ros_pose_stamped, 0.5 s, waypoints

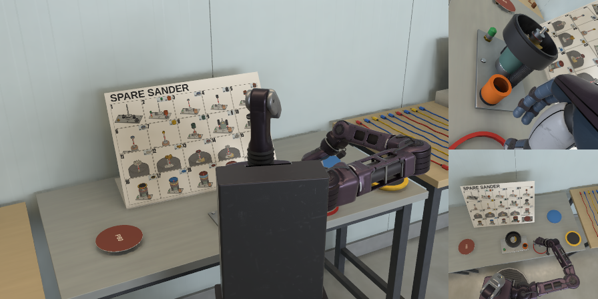R 427 -223 123, 1 4 -100, 28 96 4, 24, tips 12 21 104, 20 58 105, 6 58 105, -8 34 55, -18 34 49. Base. Camera -1098 161 952, 91 -6 -42, -8 -100 -4
pose: {position: {x: 0.4271, y: -0.2231, z: 0.1226}, orientation: {x: 0.140, y: 0.990, z: 0.020, w: 0.003}}
gripper: {position: 0.0241}
thumb: {thumb_x: 0.0124, thumb_y: 0.0210, thumb_z: 0.1042}
index: {index_x: 0.0201, index_y: 0.0575, index_z: 0.1055}
middle: {middle_x: 0.0056, middle_y: 0.0578, middle_z: 0.1050}
ring: {ring_x: -0.0082, ring_y: 0.0339, ring_z: 0.0550}
little: {little_x: -0.0185, little_y: 0.0338, little_z: 0.0487}
base: {forward: 0.0000, left: 0.0000, turn_left: 0.000}

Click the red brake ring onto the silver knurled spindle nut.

pose: {position: {x: 0.4270, y: -0.3235, z: 0.0475}, orientation: {x: 0.176, y: 0.984, z: -0.001, w: 0.000}}
gripper: {position: 0.0238}
thumb: {thumb_x: 0.0125, thumb_y: 0.0211, thumb_z: 0.1042}
index: {index_x: 0.0201, index_y: 0.0575, index_z: 0.1054}
middle: {middle_x: 0.0056, middle_y: 0.0579, middle_z: 0.1049}
ring: {ring_x: -0.0082, ring_y: 0.0342, ring_z: 0.0546}
little: {little_x: -0.0179, little_y: 0.0333, little_z: 0.0498}
base: {forward: -0.0001, left: -0.0002, turn_left: 0.000}
